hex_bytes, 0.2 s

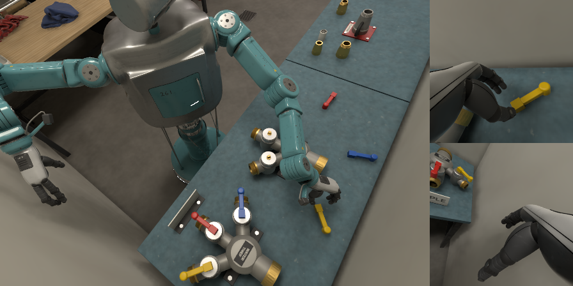R -526 572 229, 0 100 0, 33 0 -94, 96, tips 15 -12 123, 21 106 124, 4 106 125. L 269 812 212, 3 97 -26, -99 0 -13, 42, tips 15 -19 124, 24 -75 125, 6 -76 125. Base. Camera 878, -11 86 50, 99 12 0

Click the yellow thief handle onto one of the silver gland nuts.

8008008008008008000008008008008008008008008008008038048F9800800800AA37FF7DE80080081B800800821800800800800
